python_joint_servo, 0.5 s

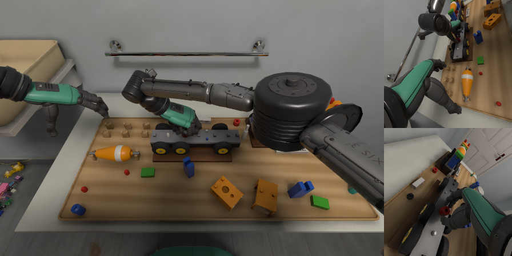R joints 87 -10 -100 54 70 -113 152, 499 25 841, -2 -4 -100, 3 -100 4, 32, tips 15 24 124, 24 70 125, 7 70 125, -10 40 66, -21 39 60. L joints 61 86 -57 112 108 -58 -39, 444 303 940, 0 1 -100, -53 85 1, 96, tips 15 19 120, 21 -112 120, 4 -113 121, -12 -113 118, -29 -110 98. Torso joints 245. Base. Head 0 43. Camera 136 1 1292, 64 0 -77, 0 -100 0
right.servo_j([1.515, -0.170, -1.751, 0.948, 1.215, -1.965, 2.645])
right.gripper.move(0.032)
right.move_thumb(0.015, 0.024, 0.124)
right.move_index(0.024, 0.070, 0.125)
right.move_middle(0.007, 0.070, 0.125)
right.move_ring(-0.010, 0.040, 0.066)
right.move_little(-0.021, 0.039, 0.060)
left.servo_j([1.071, 1.497, -0.999, 1.952, 1.891, -1.013, -0.680])
left.gripper.move(0.096)
left.move_thumb(0.015, 0.019, 0.120)
left.move_index(0.021, -0.112, 0.120)
left.move_middle(0.004, -0.113, 0.121)
left.move_ring(-0.012, -0.113, 0.118)
left.move_little(-0.029, -0.110, 0.098)
torso.move(0.245)
base.move(0.000, 0.000, 0.000)
head.move(0.001, 0.751)

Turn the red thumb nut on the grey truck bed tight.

right.servo_j([1.576, 0.185, -1.802, 1.611, 0.849, -1.602, 1.969])
right.gripper.move(0.031)
right.move_thumb(0.014, 0.024, 0.124)
left.servo_j([1.070, 1.496, -1.000, 1.952, 1.890, -1.013, -0.679])
left.move_thumb(0.015, 0.019, 0.119)
left.move_middle(0.004, -0.112, 0.122)
left.move_little(-0.029, -0.111, 0.098)
head.move(0.002, 0.751)
